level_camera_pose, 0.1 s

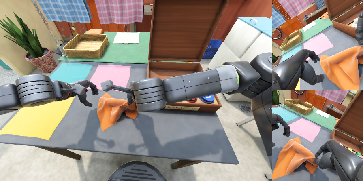R -32 379 262, -28 96 2, 8 0 100, 0, tips 16 40 123, 17 55 125, 7 45 62, -10 43 56, -22 42 51. L -206 395 287, 18 98 3, -8 4 -100, 50, tips 14 -15 124, 24 -79 125, 6 -79 125, -10 -40 66, -22 -39 59. Base. Head 5 42. Camera 1284, -1 76 65, 100 1 0
R492595316472596502508500600000t500500500i500500500m500500500r500500500l500500500 L449599322518598503492504400050t500500500i500500500m500500500r500500500l500500500 B500500500 E500500

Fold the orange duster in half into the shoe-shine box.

R492595315t502517493i503483493r500499499 L448599321518598502492504400050t500499500i500501500
